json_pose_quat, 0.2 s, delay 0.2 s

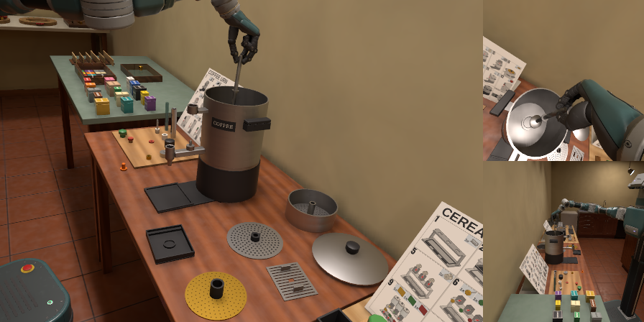R 628 -460 441, 0 0 -100, 94 -33 0, 3, tips 15 36 124, 24 53 125, 6 55 125, -10 43 56, -22 42 51. Base. Camera -171 -1206 656, 68 58 -45, 69 -71 12
{"arm": {"position": [0.628, -0.460, 0.441], "rotation": [0.002, -0.817, -0.577, -0.001], "gripper": 0.003, "thumb": [0.015, 0.036, 0.124], "index": [0.024, 0.053, 0.125], "middle": [0.006, 0.055, 0.125], "ring": [-0.010, 0.043, 0.056], "little": [-0.022, 0.042, 0.051]}, "base": [0.000, 0.000, 0.000]}

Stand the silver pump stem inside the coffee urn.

{"arm": {"position": [0.628, -0.461, 0.356], "rotation": [0.001, -0.817, -0.577, -0.002], "gripper": 0.000, "thumb": [0.014, 0.045, 0.121], "index": [0.023, 0.050, 0.124], "middle": [0.006, 0.048, 0.122], "ring": [-0.011, 0.043, 0.056]}}
